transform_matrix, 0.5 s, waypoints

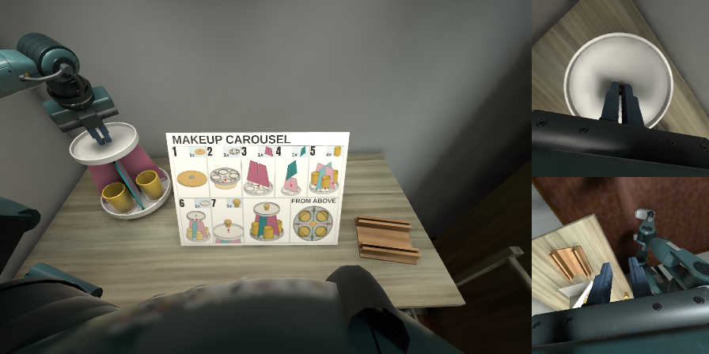R 317 -377 241, -7 25 -97, -97 -25 0, 25. L 399 552 231, 13 22 -97, 86 -51 0, 6. Base. Head 19 48. Camera 104 26 587, 63 22 -74, 33 -95 0
right matrix: 0.242 -0.968 -0.068 0.317 -0.936 -0.252 0.245 -0.377 -0.255 0.005 -0.967 0.241; gripper: 0.025
left matrix: 0.491 0.862 0.128 0.399 0.832 -0.508 0.225 0.552 0.259 -0.004 -0.966 0.231; gripper: 0.006
base: 0.000 0.000 0.000
head: 0.331 0.838

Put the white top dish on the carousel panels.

right matrix: 0.242 -0.968 -0.068 0.317 -0.936 -0.252 0.246 -0.377 -0.255 0.005 -0.967 0.241
left matrix: 0.486 0.864 0.129 0.400 0.833 -0.503 0.231 0.552 0.265 -0.005 -0.964 0.220; gripper: 0.000
head: 0.333 0.837
